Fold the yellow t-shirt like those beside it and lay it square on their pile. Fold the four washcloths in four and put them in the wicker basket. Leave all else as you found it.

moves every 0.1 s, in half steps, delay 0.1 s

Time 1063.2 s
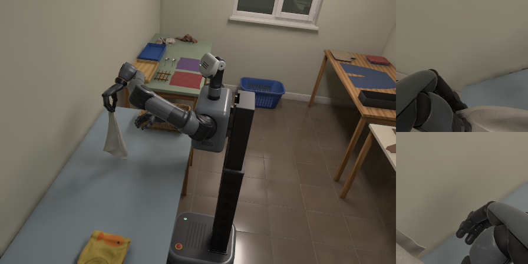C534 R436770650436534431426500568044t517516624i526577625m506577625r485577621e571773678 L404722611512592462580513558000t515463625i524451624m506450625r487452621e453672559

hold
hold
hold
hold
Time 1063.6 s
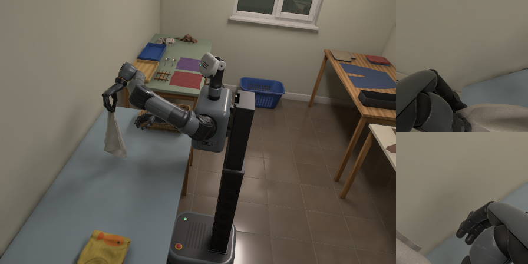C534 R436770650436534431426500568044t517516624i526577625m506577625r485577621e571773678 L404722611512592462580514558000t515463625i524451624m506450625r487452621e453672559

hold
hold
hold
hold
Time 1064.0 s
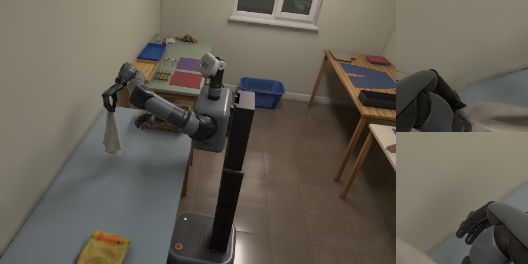C534 R436770650436534431426500568044t517516624i526577625m506577625r485577621e571773678 L404722611512592462580514558000t515463625i524451624m506450625r487452621e453672559

hold
hold
hold
hold
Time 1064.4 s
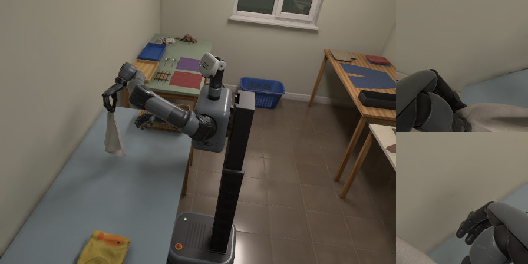C534 R436770650436534431426500568044t517516624i526577625m506577625r485577621e571773678 L404722611512592462580514558000t515463625i524451624m506450625r487452621e453672559

hold
hold
hold
hold
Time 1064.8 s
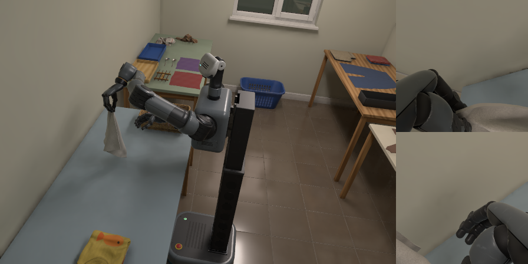C534 R436770650436534431426500568044t517516624i526577625m506577625r485577621e571773678 L404722611512592462580514558000t515463625i524451624m506450625r487452621e453672559

hold
hold
hold
hold
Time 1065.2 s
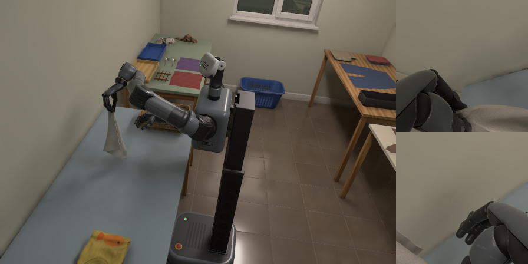C534 R436770650436534431426500568044t517516624i526577625m506577625r485577621e571773678 L404722611512592462580514558000t515463625i524451624m506450625r487452621e453672559

hold
hold
hold
hold
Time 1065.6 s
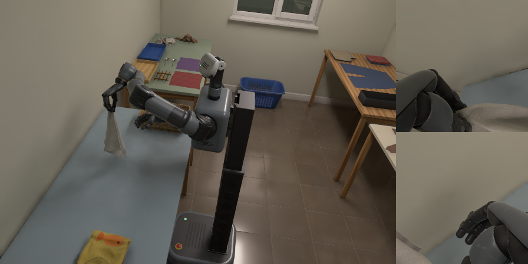C534 R436770650436534431426500568044t517516624i526577625m506577625r485577621e571773678 L404722611512592462580514558000t515463625i524451624m506450625r487452621e453672559

hold
hold
hold
hold
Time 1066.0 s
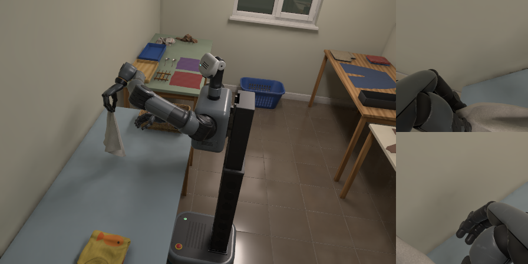C534 R436770650436534431426500568044t517516624i526577625m506577625r485577621e571773678 L404722611512592462580513558000t515463625i524451624m506450625r487452621e453672559

hold
hold
hold
hold
hold
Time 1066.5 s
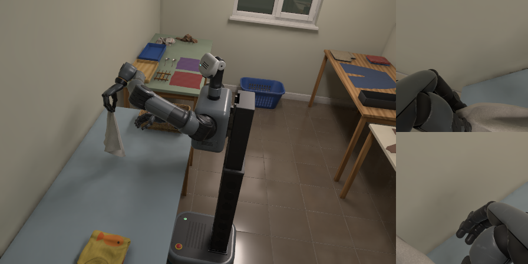C534 R436770650436534431426500568044t517516624i526577625m506577625r485577621e571773678 L404722611512592462580514558000t515463625i524451624m506450625r487452621e453672559

hold
hold
hold
hold
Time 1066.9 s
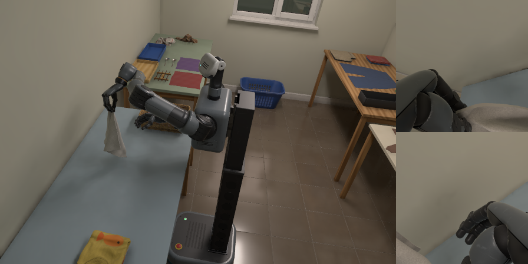C534 R436770650436534431426500568044t517516624i526577625m506577625r485577621e571773678 L404722611512592462580514558000t515463625i524451624m506450625r487452621e453672559

hold
hold
hold
R484502502499494501500
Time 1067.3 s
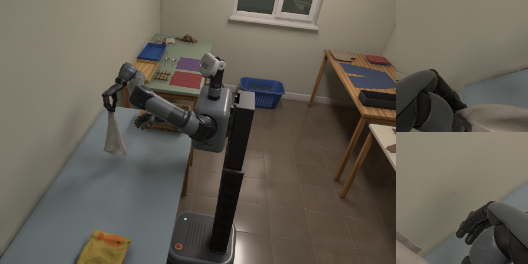C534 R436770650436534431426500568044t517516624i526577625m506577625r485577621e571773678 L404722611512592462580513558000t515463625i524451624m506450625r487452621e453672559

R468506505496490502500
R455508507496486502500
R446510507496484502500 L499500501
R441508504496482504500
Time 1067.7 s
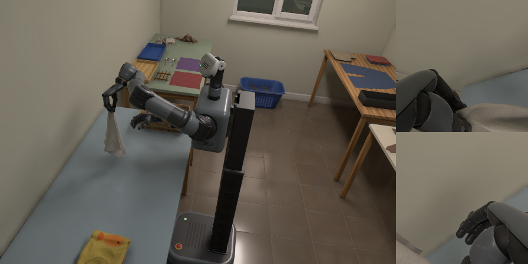C534 R427772650443531424420500560044t517516624i526577625m506577625r485577621e561774689 L404722611512592462580514558000t515463625i524451624m506450625r487452621e453672559

R438508502496478504500
R435508499494476503500
R436508498494478503500
R437510490494480503500
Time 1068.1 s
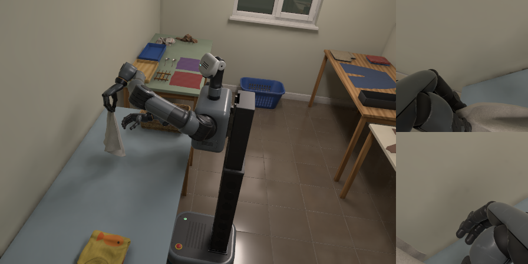C534 R414774649456526414411500545044t517516624i526577625m506577625r485577621e543768705 L404722611512592462580514558000t515463625i524451624m506450625r487452621e453672559

R440508485496480502500
R443506476496482502500
R447506469496482502500
R454506462497484500500
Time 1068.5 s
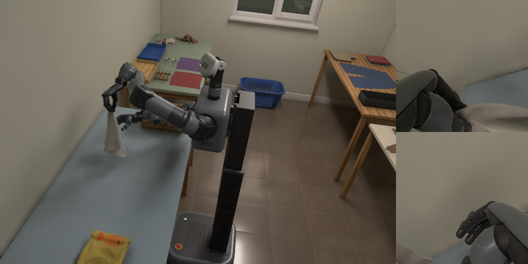C534 R402775644469522408405500532044t517516624i526577625m506577625r485577621e523759713 L404722611512592462580514558000t515463625i524451624m506450625r487452621e453672559

R459506462499486501500
R469506465499490501500
R475502474499492501500
R485500483
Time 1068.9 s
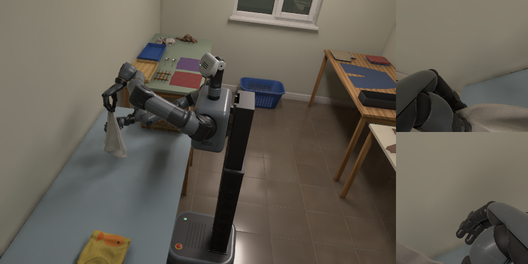C534 R394776637477520405403499524044t517516624i526577625m506577625r485577621e510754714 L404722611512592462580514558000t515463625i524451624m506450625r487452621e453672559

hold
R501502499501500499500
R503500500
hold
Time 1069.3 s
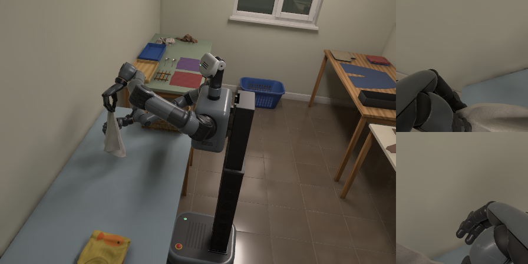C534 R394776636477521405403500523044t517516624i526577625m506577625r485577621e509753713 L404722611512592462580514558000t515463625i524451624m506450625r487452621e453672559

hold
hold
hold
hold
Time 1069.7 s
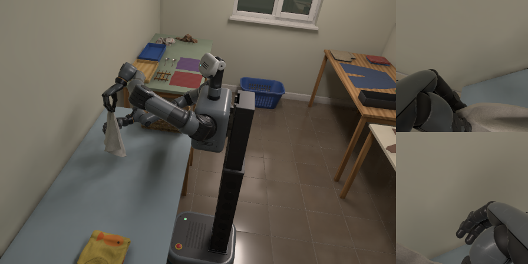C534 R394776636477521405403500523044t517516624i526577625m506577625r485577621e509753713 L404722611512592462580513558000t515463625i524451624m506450625r487452621e453672559

R500498497
hold
R501500499
hold
hold
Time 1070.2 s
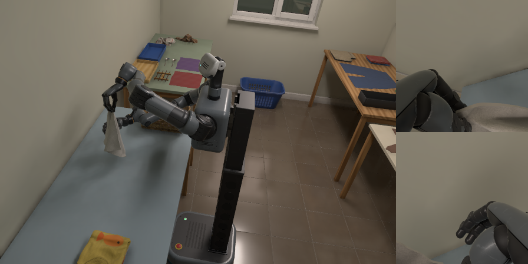C534 R394776636477521405403500523044t517516624i526577625m506577625r485577621e509753713 L404722611512592462580513558000t515463625i524451624m506450625r487452621e453672559

hold
hold
hold
hold
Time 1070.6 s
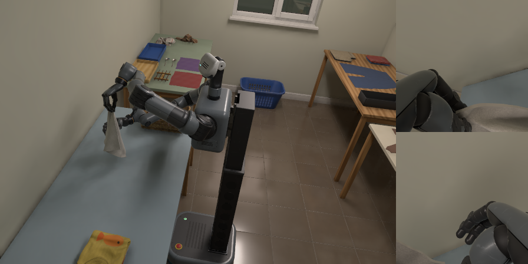C534 R394776636477521405403500523044t517516624i526577625m506577625r485577621e509753713 L404722611512592462580514558000t515463625i524451624m506450625r487452621e453672559

hold
hold
R498500490500498500500
R497502477
R495502468499498499500
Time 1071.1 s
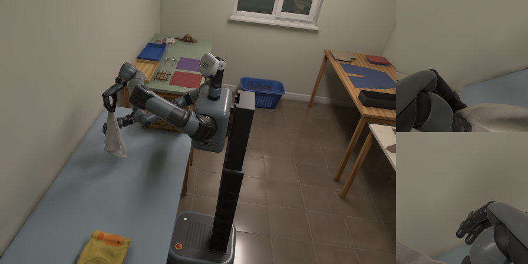C534 R394776635478521405403500522044t517516624i526577625m506577625r485577621e508754712 L404722611512592462580514558000t515463625i524451624m506450625r487452621e453672559

R493502461499496499500
R492502459500496500500
R493504458
R493506458500498500500
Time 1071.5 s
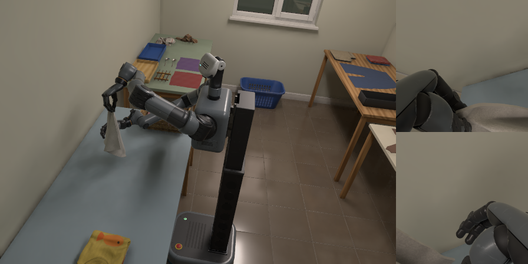C534 R392777626480521404402500520044t517516624i526577625m506577625r485577621e505757707 L404722611512592462580514558000t515463625i524451624m506450625r487452621e453672559

R493504461500496500500
R493502466
R495502473500498500500
R498502487
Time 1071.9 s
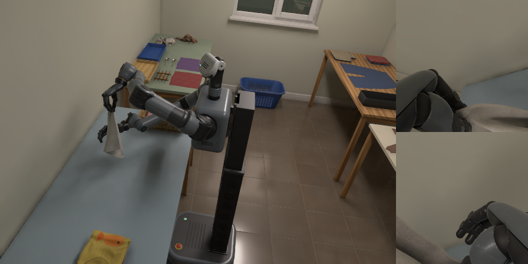C534 R391778618483520404402500518044t517516624i526577625m506577625r485577621e502759703 L404722611512592462580514558000t515463625i524451624m506450625r487452621e453672559

hold
hold
hold
hold
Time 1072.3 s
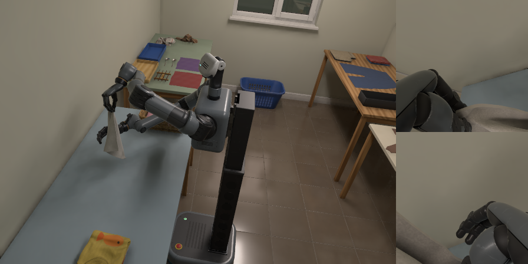C534 R391778617483520404402500518044t517516624i526577625m506577625r485577621e502759702 L404722611512592462580514558000t515463625i524451624m506450625r487452621e453672559

hold
hold
hold
hold
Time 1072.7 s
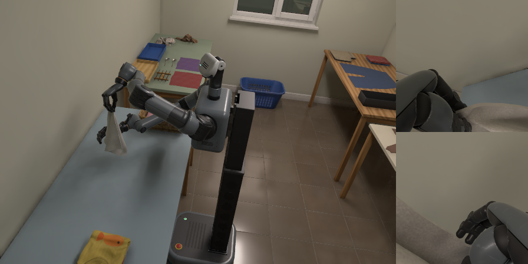C534 R391778617483520404402500518044t517516624i526577625m506577625r485577621e502759702 L404722611512592462580513558000t515463625i524451624m506450625r487452621e453672559

R499500501
hold
R500500500
hold
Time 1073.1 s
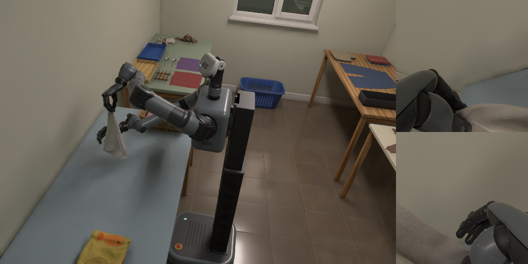C534 R391778617483520404402500518044t517516624i526577625m506577625r485577621e501759702 L404722611512592462580513558000t515463625i524451624m506450625r487452621e453672559

hold
hold
hold
hold
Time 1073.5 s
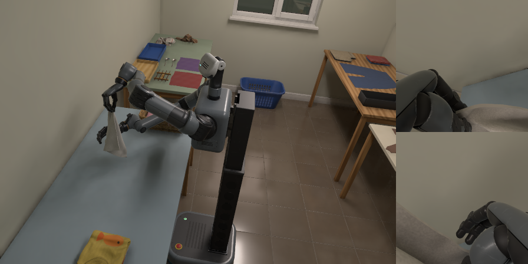C534 R391778617483520404402500518044t517516624i526577625m506577625r485577621e501759702 L404722611512592462580513558000t515463625i524451624m506450625r487452621e453672559

hold
hold
hold
hold
